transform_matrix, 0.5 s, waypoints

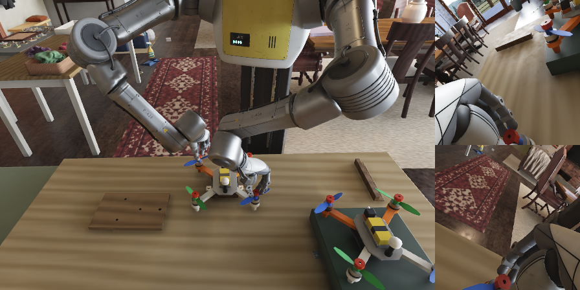R 278 -156 906, -1 0 -100, -98 -21 1, 17, tips 16 33 134, 26 67 136, 7 66 136, -11 43 71. L 385 98 905, 0 0 -100, 82 -57 0, 18, tips 16 -33 134, 26 -67 136, 7 -67 135, -11 -47 60. Base. Camera 976 221 1532, -74 -31 -59, -37 93 -3
right matrix: 0.210 -0.978 -0.006 0.278 -0.978 -0.210 -0.002 -0.156 0.001 0.006 -1.000 0.906; gripper: 0.017; thumb: 0.016 0.033 0.134; index: 0.026 0.067 0.136; middle: 0.007 0.066 0.136; ring: -0.011 0.043 0.071
left matrix: 0.575 0.818 -0.001 0.385 0.818 -0.575 -0.004 0.098 -0.004 0.001 -1.000 0.905; gripper: 0.018; thumb: 0.016 -0.033 0.134; index: 0.026 -0.067 0.136; middle: 0.007 -0.067 0.135; ring: -0.011 -0.047 0.060
base: 0.000 0.000 0.000

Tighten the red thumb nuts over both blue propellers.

right matrix: -0.391 -0.920 0.001 0.278 -0.920 0.391 0.004 -0.156 -0.004 0.001 -1.000 0.906; gripper: 0.000; thumb: 0.016 0.046 0.131; index: 0.025 0.059 0.134; middle: 0.007 0.062 0.133; ring: -0.011 0.043 0.066
left matrix: -0.015 1.000 -0.001 0.385 1.000 0.015 -0.001 0.099 -0.001 -0.001 -1.000 0.905; gripper: 0.031; thumb: 0.015 -0.027 0.134; index: 0.026 -0.074 0.136; middle: 0.007 -0.074 0.135; ring: -0.011 -0.044 0.071
